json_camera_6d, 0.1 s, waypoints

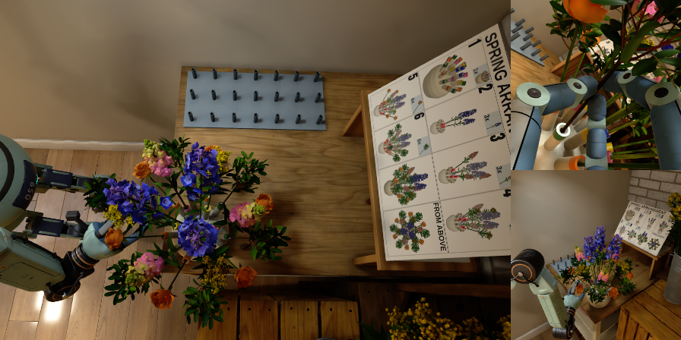R -273 92 764, 75 -66 0, 47 54 -69, 9, tips 0 -7 144, 12 8 147, -14 9 147. Base. Camera 955, 4 -32 -95
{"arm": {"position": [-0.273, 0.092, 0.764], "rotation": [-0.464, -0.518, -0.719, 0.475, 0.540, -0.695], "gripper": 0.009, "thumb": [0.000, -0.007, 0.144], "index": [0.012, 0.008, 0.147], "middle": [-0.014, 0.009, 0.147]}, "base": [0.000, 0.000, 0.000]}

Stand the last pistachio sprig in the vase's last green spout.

{"arm": {"position": [-0.269, 0.095, 0.770], "rotation": [-0.463, -0.510, -0.725, 0.473, 0.550, -0.689], "gripper": 0.000, "thumb": [0.000, 0.001, 0.140], "index": [0.010, 0.003, 0.145], "middle": [-0.012, 0.003, 0.146]}, "base": [0.000, 0.000, 0.000]}
